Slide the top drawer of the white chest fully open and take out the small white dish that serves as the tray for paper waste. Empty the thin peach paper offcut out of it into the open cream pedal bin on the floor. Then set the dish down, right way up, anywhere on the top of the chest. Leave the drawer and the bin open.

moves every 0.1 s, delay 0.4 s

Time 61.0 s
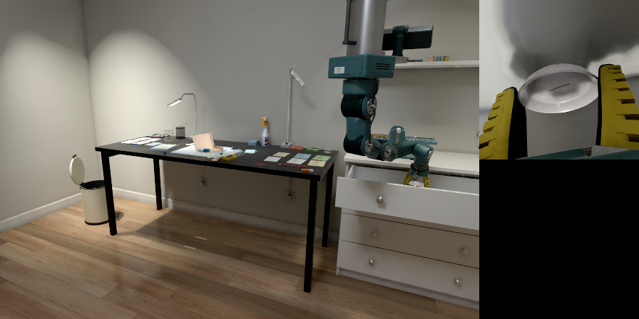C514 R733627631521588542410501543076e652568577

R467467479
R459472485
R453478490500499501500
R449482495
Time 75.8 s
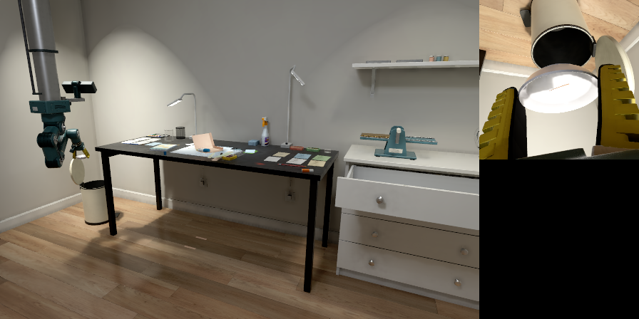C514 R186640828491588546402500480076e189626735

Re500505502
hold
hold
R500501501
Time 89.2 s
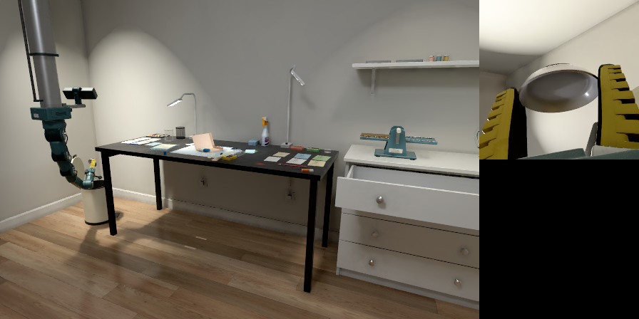C514 R176666890485441580444571542076e180653786

R500500500492470540500
R500500501492470539500
R500500500493471539500
R500500500493471540500
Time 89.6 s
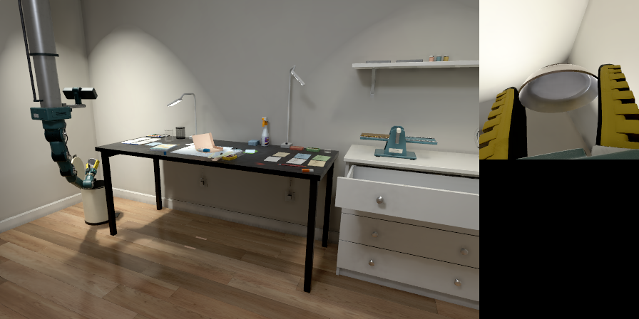C514 R176666890485441579404528503076e180653786

R500499500493471540500
R500499500493471538500
R500500500494476532500
R500500500495482524500
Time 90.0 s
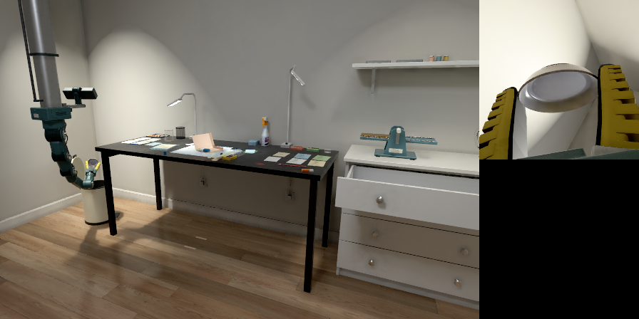C514 R176666890485441579418463457076e180653786

R500500500497490514500
hold
hold
hold
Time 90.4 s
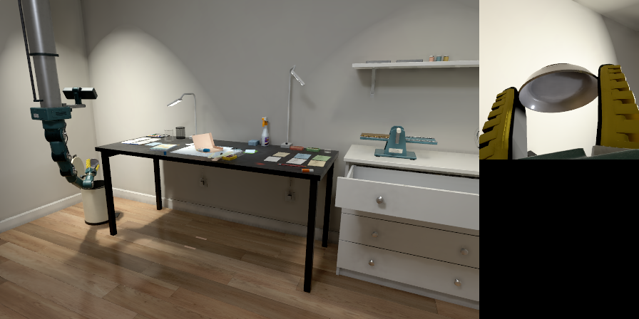C514 R176666890485441580459431441076e180653786

R500500500499493509500
R500500500497485519500
R500500501495478529500
R500500500493475535500
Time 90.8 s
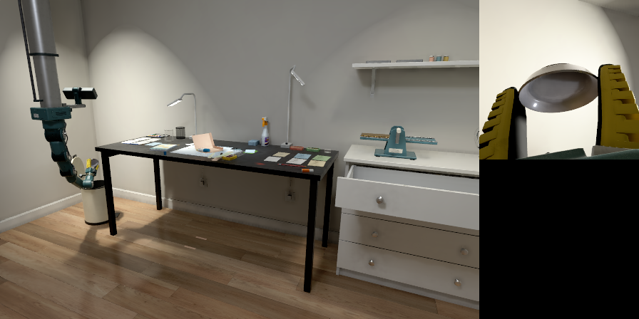C514 R176666890485441580468427440076e180653785

R500500500494477532500
R500500499495482524500
R500500501493490513500
R500500501490497504500
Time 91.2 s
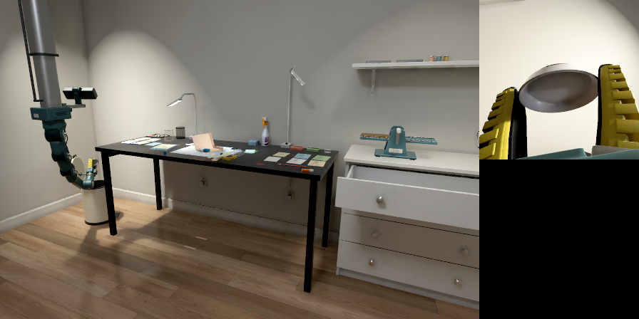C514 R176666890485441579516419443076e180653786

R500500499486500498500
R500501499483500496500
R500500500481500496500
R500500501481500497500
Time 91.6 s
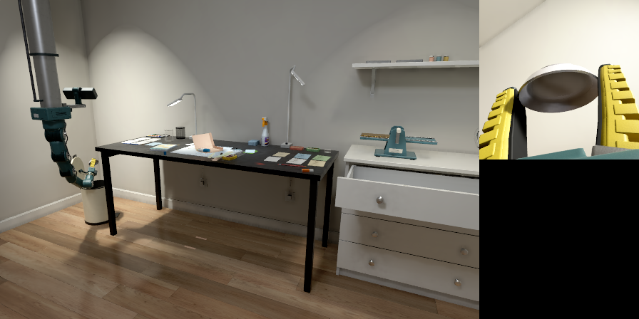C514 R176666891485445582543422455076e180654784

R500500500481500497500
R500501500481500496500
R500500499480500496500
R500500499480500496500
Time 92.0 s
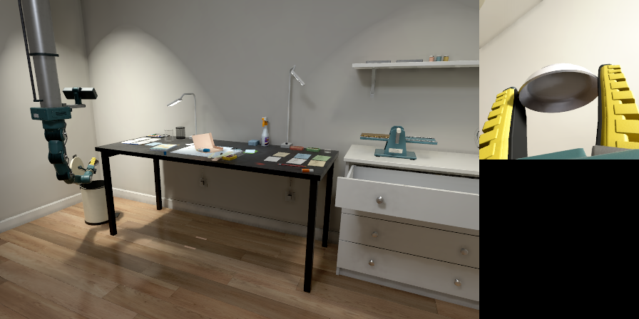C514 R176666891482471594539410479076e183655767

R501499498481501496500
R502499496481501496500
R502498493480501497500
R502497491480501497500
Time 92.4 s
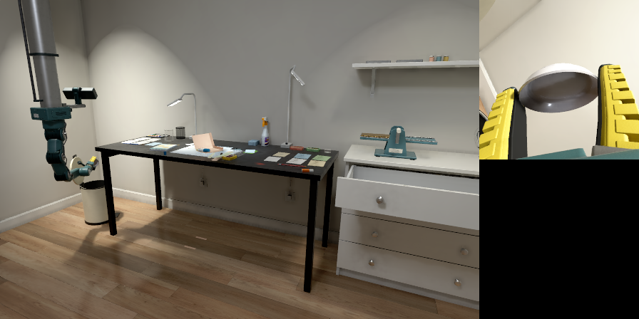C514 R175666890482500598534406506076e185653760

R502496490481501497500
R503496489481502497500
R503496488481502497500
R503496488483501497500
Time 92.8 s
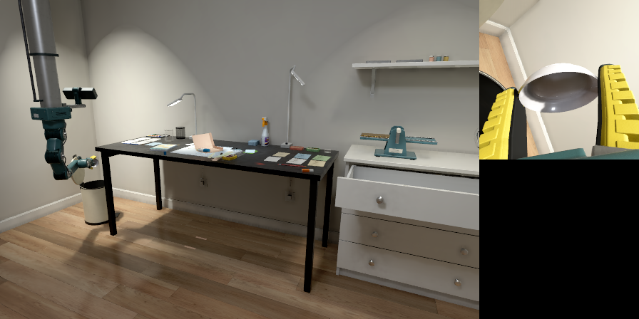C514 R176665887484528594529410532076e185650758

R502496491486501498500
R502498493490501499500
R501499497495500499500
hold
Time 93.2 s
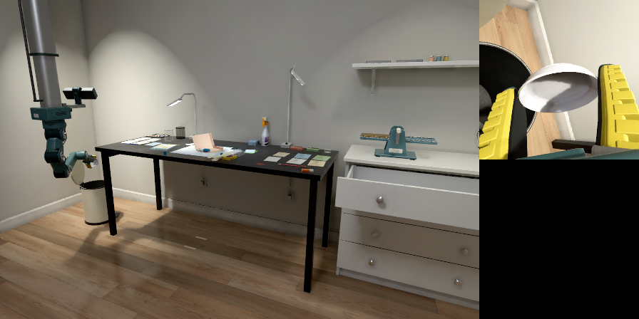C514 R178663882487553584526420554076e184647761

R500500500
hold
R500500500500499499500
R500500500501493491500
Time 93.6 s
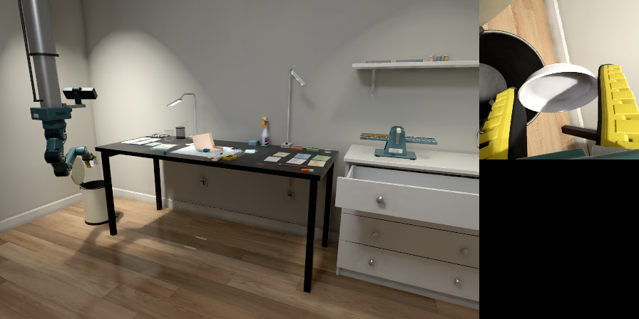C514 R178662881489560579526425561076e184646762

R500500500503486482500
R500500500504478471500
R500500500505473464500
R500499500505470461500
R500500500505469460500
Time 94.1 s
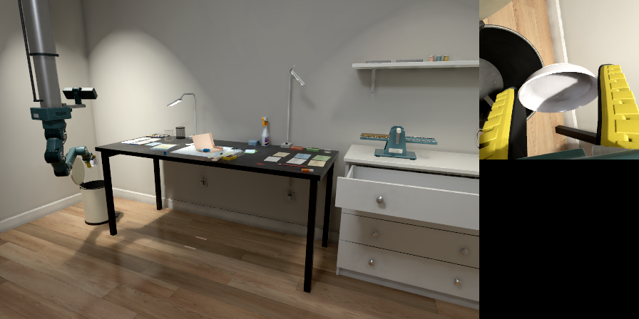C514 R178662881489560579509421561076e184646763

R500500500506469460500
R500500500506469460500
R500500500506469460500
R500500500505470461500
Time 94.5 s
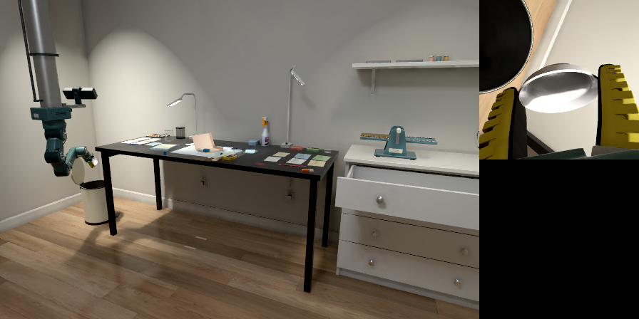C514 R178662881489561579443431545076e184646763

R500500500504475467500
R500499498503482475500
R502497488500489486500
R504494474495495495500
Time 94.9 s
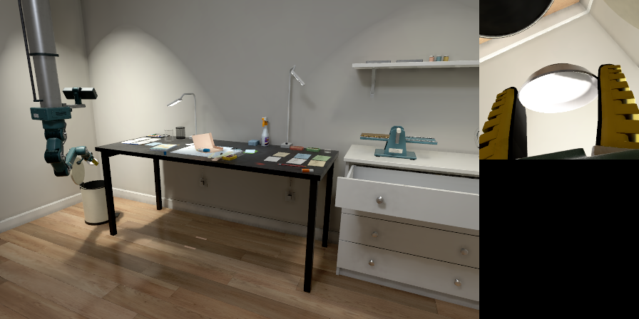C514 R178662881488560579405470509076e184646763

R506492460491498499500
R507490452489499499500
R508489448488499498500
R508488446487499498500
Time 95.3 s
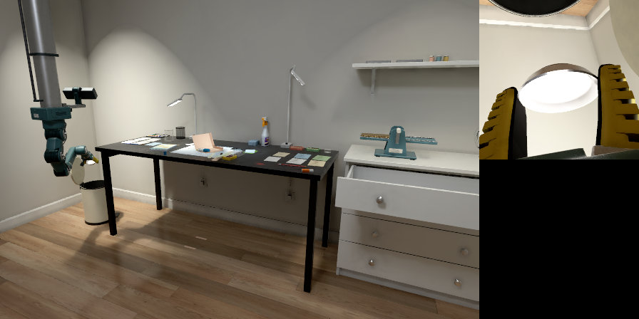C514 R179661875489564576401500485076e185646759

R508488446487498498500e505493475
R508489446487498498500
R508490449488499498500
R507490453489499499500
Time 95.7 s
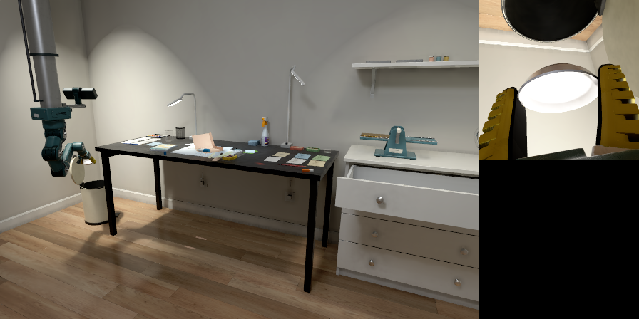C514 R182657857489574567401500484076e186643750

R506492463491499499500
R504495474493499499500
R502497487
R500499495
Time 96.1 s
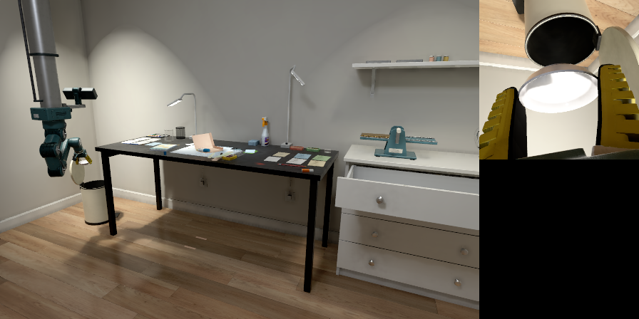C514 R186651832490585552402500481076e189638737

hold
hold
hold
R500497501
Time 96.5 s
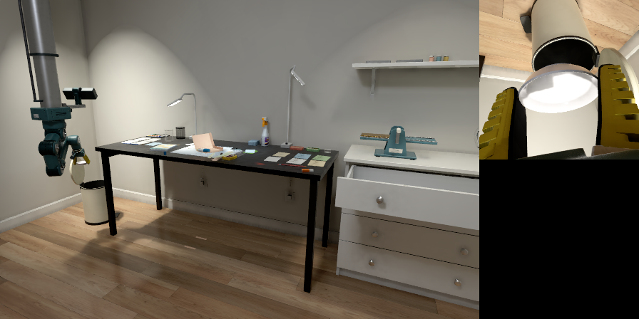C514 R187650825490588546402500480076e190637734

R500493501e500493502
R500488500e500487500
R500484500e500482499
R500481499e500481500
R500476500e500480503
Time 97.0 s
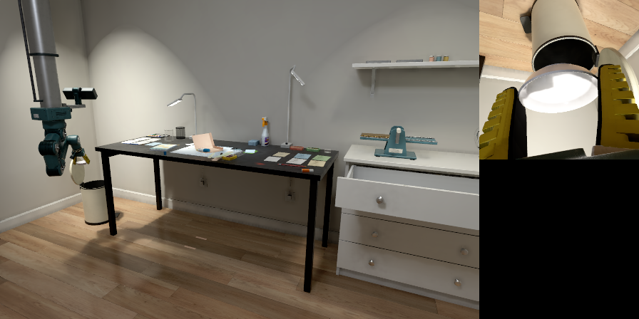C514 R187649825490588546402500480076e190637734

R500475500e499480504
R500478500e500479502
R500480500e500479500
R500480500e500479500
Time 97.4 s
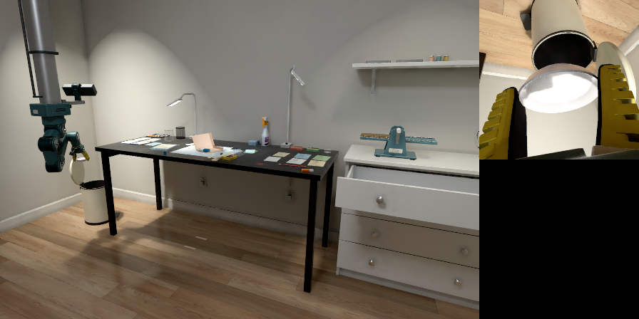C514 R187640825490588546402500480076e190628734

R500479500e500479501
R500480500e500480500
R500481500e500480500
R500480500e500480501
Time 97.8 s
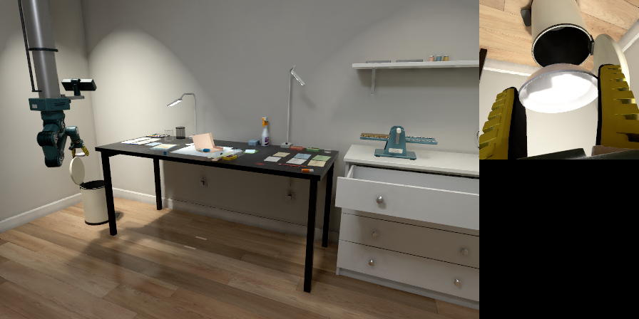C514 R187631825490588546402500480076e190619735

R500479500e500480501
R500480500e500480501
R500481500e500480501
R500481500e500480500
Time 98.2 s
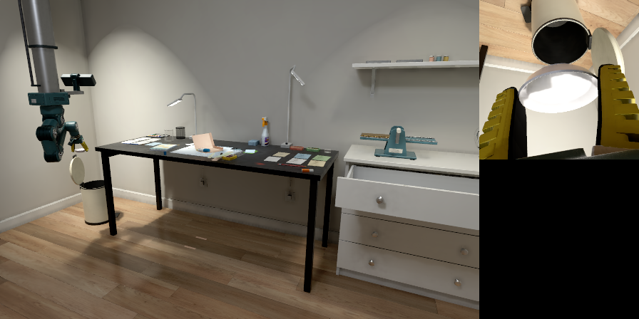C514 R187622825490588546402500480076e190611735

R500481500e500480500
R500482500e500481500
R500482500e500481501
R500482500e500481500
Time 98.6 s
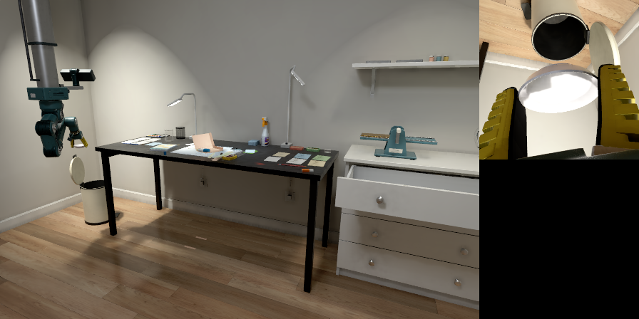C514 R187614825490588546402500480076e190602735

R500481500e500481501
R500482500e500481501
R500482500e500481501
R500482500e500482500
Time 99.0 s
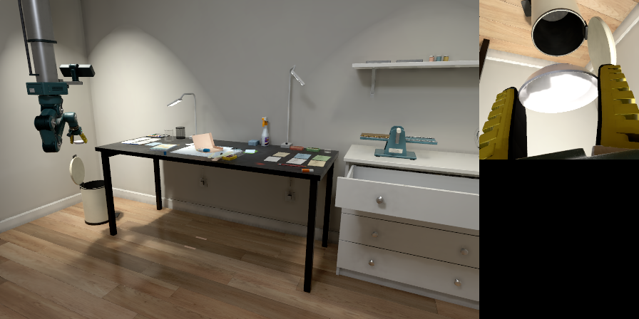C514 R187606825490588546402500480076e190594735

R500481500e500482501
R500482500e500482501
R500482500e500482501
R500483500e500482500
